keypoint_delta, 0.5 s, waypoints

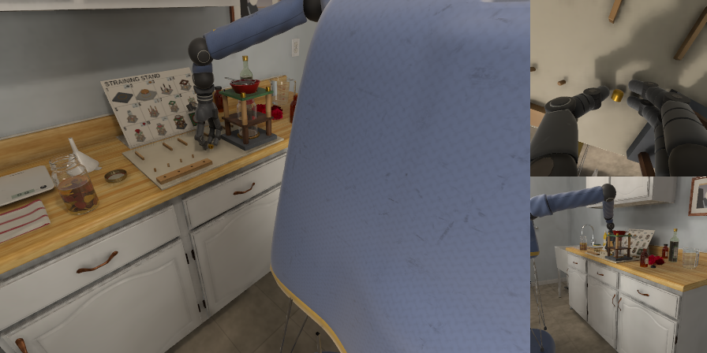R -247 477 1072, -6 100 6, 43 -3 90, 30, tips 0 -27 177, 15 25 178, -15 26 178. Base. Camera 1426, -1 52 86, 100 2 0

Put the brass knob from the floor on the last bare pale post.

R500503499498500497502500505t500500500i500500500m500500500 B500500500
